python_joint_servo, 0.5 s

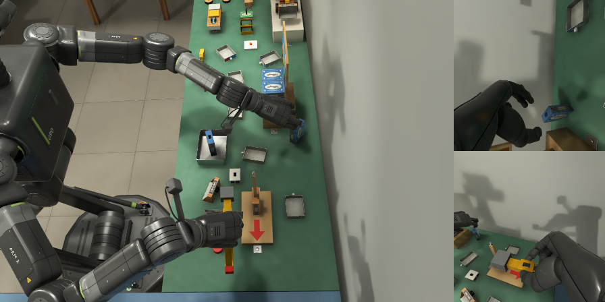R joints 52 50 -23 93 78 -74 34, 557 -273 265, 0 59 -81, 100 1 0, 8, tips 16 31 124, 16 62 126, 6 45 63, -10 43 56, -22 42 51. L joints 72 15 -71 62 23 -57 6, 717 119 130, 41 49 -77, -80 60 -4, 46, tips 15 -16 124, 24 -77 125, 6 -78 125, -10 -41 66, -21 -39 59. Torso joints 288. Base. Camera 650 -723 1143, -9 58 -81, 100 3 -9
right.servo_j([0.913, 0.881, -0.401, 1.622, 1.354, -1.291, 0.594])
right.gripper.move(0.008)
right.move_thumb(0.016, 0.031, 0.124)
right.move_index(0.016, 0.062, 0.126)
right.move_middle(0.006, 0.045, 0.063)
right.move_ring(-0.010, 0.043, 0.056)
right.move_little(-0.022, 0.042, 0.051)
left.servo_j([1.265, 0.265, -1.241, 1.088, 0.406, -1.003, 0.107])
left.gripper.move(0.046)
left.move_thumb(0.015, -0.016, 0.124)
left.move_index(0.024, -0.077, 0.125)
left.move_middle(0.006, -0.078, 0.125)
left.move_ring(-0.010, -0.041, 0.066)
left.move_little(-0.021, -0.039, 0.059)
torso.move(0.288)
base.move(0.000, 0.000, 0.000)

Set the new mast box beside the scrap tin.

right.gripper.move(0.000)
right.move_thumb(0.017, 0.044, 0.120)
right.move_index(0.018, 0.047, 0.121)
right.move_middle(0.006, 0.045, 0.062)
right.move_little(-0.022, 0.042, 0.050)
left.servo_j([1.240, 0.195, -1.289, 0.928, 0.335, -0.882, 0.058])
left.move_index(0.023, -0.077, 0.125)
